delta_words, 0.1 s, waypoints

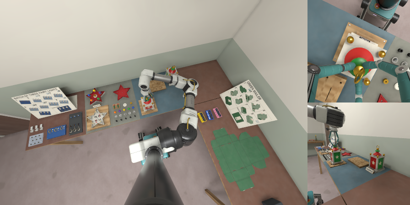R -68 920 394, 0 100 0, -98 0 -18, 18, tips 0 -14 199, 13 7 199, -14 8 198. Base. Camera 1142, 0 93 36, 100 0 0

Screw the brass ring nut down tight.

R left 1 up 1 near 1 tipaway 0 close 18t500511496i485493494m513493495 B500500500
